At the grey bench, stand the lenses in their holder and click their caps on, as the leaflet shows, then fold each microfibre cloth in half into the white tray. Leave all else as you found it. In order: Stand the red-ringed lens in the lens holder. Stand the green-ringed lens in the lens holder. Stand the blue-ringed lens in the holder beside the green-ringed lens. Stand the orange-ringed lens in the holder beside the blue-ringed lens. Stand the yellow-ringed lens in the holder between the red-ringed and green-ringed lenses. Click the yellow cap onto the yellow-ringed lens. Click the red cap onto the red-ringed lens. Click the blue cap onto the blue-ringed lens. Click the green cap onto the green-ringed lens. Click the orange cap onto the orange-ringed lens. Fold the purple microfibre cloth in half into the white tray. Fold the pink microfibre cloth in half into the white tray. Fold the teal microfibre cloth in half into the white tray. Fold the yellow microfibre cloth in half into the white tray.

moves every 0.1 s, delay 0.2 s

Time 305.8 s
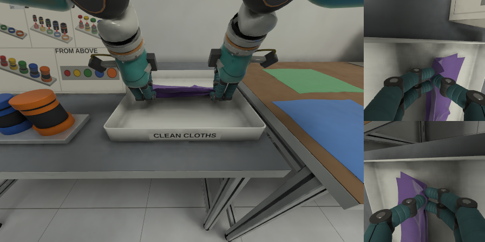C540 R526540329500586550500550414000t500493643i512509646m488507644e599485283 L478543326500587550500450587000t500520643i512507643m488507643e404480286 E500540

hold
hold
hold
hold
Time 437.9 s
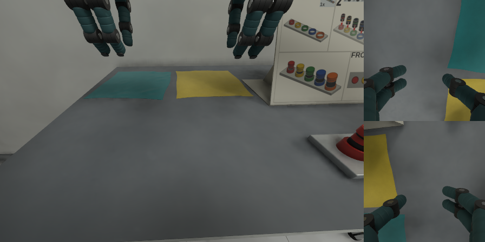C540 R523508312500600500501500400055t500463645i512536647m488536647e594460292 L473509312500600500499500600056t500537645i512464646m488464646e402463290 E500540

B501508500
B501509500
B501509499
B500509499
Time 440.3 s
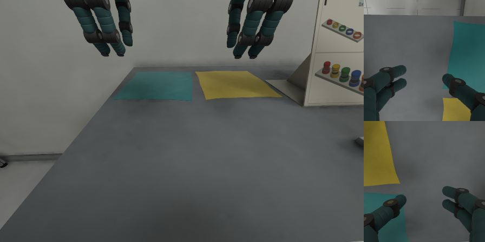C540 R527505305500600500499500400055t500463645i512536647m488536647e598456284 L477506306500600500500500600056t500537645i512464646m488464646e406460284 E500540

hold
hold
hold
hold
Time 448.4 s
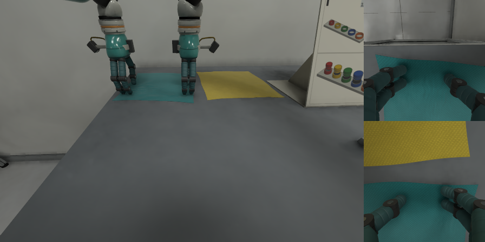C540 R505548348500600498497498400053t500463645i512533646m488534646e555480296 L455550350500600499503501600058t500539645i512464646m488464646e411482290 E500540

R500502491i500507501m500505501 L500501491t500496500
R500502491m500505501 L500501491i500499501
R500502491i500507501m500505501 L500501492
R500502492m500505501 L500501493t500496500
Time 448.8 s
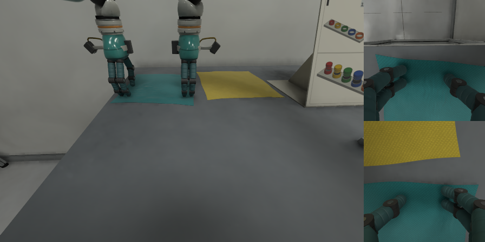C540 R504548345500600498497498400054t500463645i512534646m488534646e559481295 L455550346500600499503501600057t500538645i512464646m488464646e408482288 E500540

Rm500506500 L500502495
hold
Li500497500
Lt500498500i500496500
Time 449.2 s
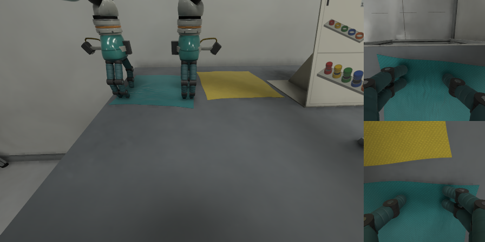C540 R504548343500600498497498400055t500463645i512536647m488535647e561481295 L455550344500600499503501600055t500537646i512466647m488464646e407482288 E500540

hold
Ri500506500m500500501 Li500496500
Lt500498500
R500501499m500499500 L499500498i500498501
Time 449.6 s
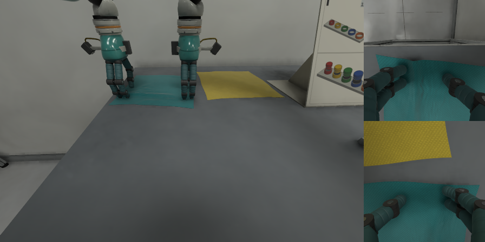C540 R504548343500600498497498400057t500463645i512535647m488540647e561481295 L455550344500600499503501600056t500537646i512464647m488464646e407482288 E500540

R500498499m500498500 L500497499
R500495500i500500501 L500495500t500499500i500501500
R500493502i500497500m500498500 L501493501t500501499i500502499
R501494503i500495500 L500493503t500502500
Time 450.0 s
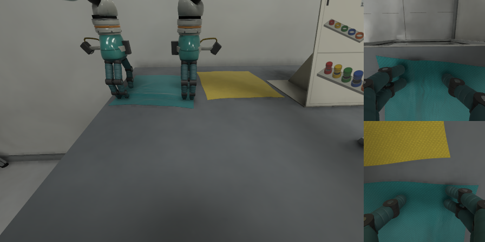C540 R504547342500600498498498400059t500463645i512541647m488538647e561480296 L455549344500600498503502600055t500535646i512461647m488464646e406482288 E500540

R501496506 L500496507i500502500
R501498510 L501498510i500501500
R501499511 L501500511
R501500511 L500500512
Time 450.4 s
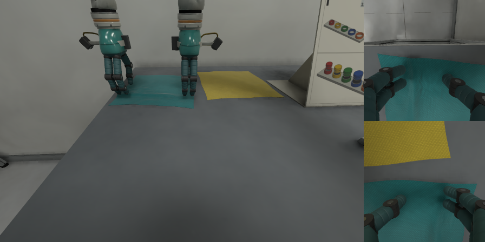C540 R505545344500600498497498400056t500463645i512537647m488537647e560479296 L455546346500600498503502600056t500537646i512464646m488464646e408481289 E500540

R501500512 L501500512
R500501511 L501500511
R500501508 L500502509
R501503505 L500503506
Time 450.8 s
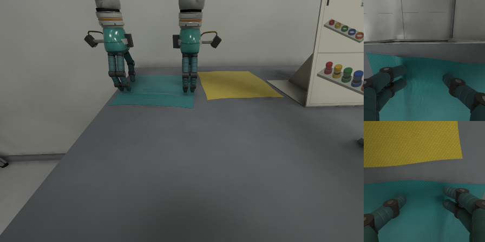C540 R505545349500600498497498400056t500463645i512536647m488536647e556479296 L455546350500600498503502600056t500537646i512464646m488464646e412480291 E500540

R501504502 L500503502
L500503501
R500502500
hold
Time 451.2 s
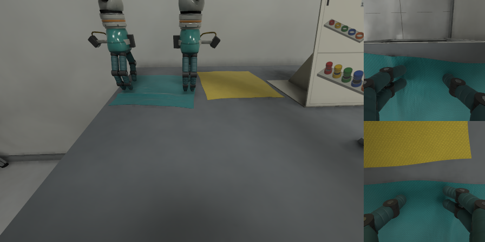C540 R505546351500600498498498400056t500463645i512536647m488536647e554479296 L455547353500600498503502600056t500537646i512464646m488464646e415480292 E500540

hold
R500500500
L500501500
R500502501 L500502500
R499503501 L500503500
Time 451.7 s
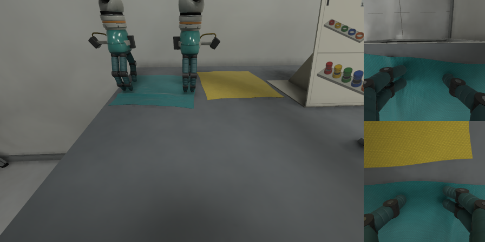C540 R505546351500600498497498400056t500463645i512536647m488536647e554479296 L455548353500600498503502600056t500537646i512464646m488464646e415481292 E500540

R499503500 L500504501
R499503500 L500503501
R499503501 L500503501
R499503501 L500503501
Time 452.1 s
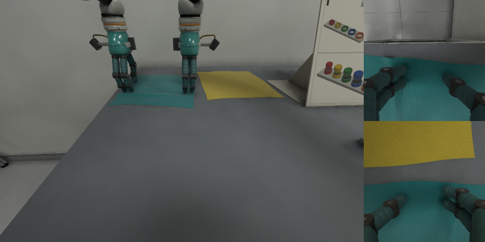C540 R505548351500600498497498400056t500463645i512536647m488536647e553480295 L455549353500600498503502600056t500537646i512464646m488464646e415481292 E500540

R500503501 L500503501
R500503501 L500503501
hold
Rm500499500
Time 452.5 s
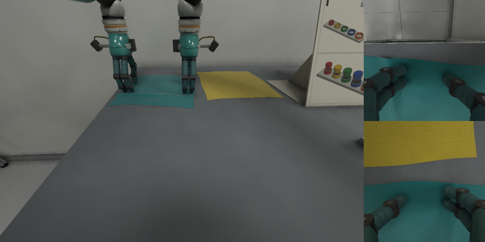C540 R505548352500600498498498400056t500463645i512537647m488537647e551480295 L455550354500600498503502600055t500536645i512464646m488464646e416482292 E500540

Ri500499500
hold
Rt500505500i500495500m500495500 Lt500495500i500505500m500505500
hold
Rt500505500 Lm500505500
Rt500505500i500495500m500495500 Lt500495500i500505500m500505500
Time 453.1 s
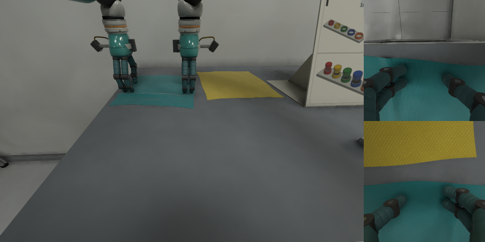C540 R505548352500600497498497400054t500465645i512536647m488536647e551480295 L455550354500600499503501600053t500535645i512465646m488466646e416482292 E500540

Rt500505500 Lt500495500i500505500m500505500
Rt500505500i500495500m500499500 Lt500499500i500505500m500505500
Rt500505500i500495500 Li500505500m500505500
Rt500505500 Li500505500m500505500
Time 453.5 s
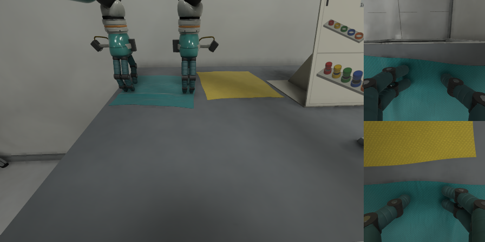C540 R505548351500600497498497400047t500471645i512534647m488535647e551480295 L455550354500600499503501600046t500534646i512469647m488473646e416482292 E500540

Rt500505500 Li500505500m500505500
Rt500505500i500499500 Lt500499500i500505500m500505500
Rt500505500 Li500506500m500505500
Rt500506500i500499500 Lt500499500m500505500
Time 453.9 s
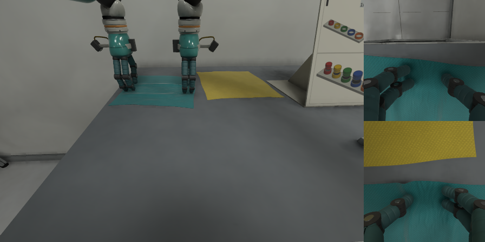C540 R505548352500600497498497400042t500475646i512535647m488535647e551480295 L455550354500600499503501600044t500535646i512470647m488478646e416482292 E500540

Rt500506500i500499500 Li500501500m500505500
Rt500506500i500499500 L500503500m500505500
R500503500t500507499 Lm500505500
Rt500504499i500498500m500498500 Lm500505500
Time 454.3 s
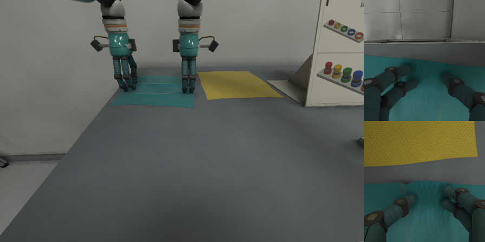C540 R505548352500600498498498400040t500478646i512536647m488535647e551480295 L455549354500600498503502600042t500535646i512470647m488483647e416482292 E500540

Rt500507497i500495499m500495499 Lm500505500
Rt500509497i500492499m500492499 Lm500505500
Lm500505500
Ri500493499 Lm500505500
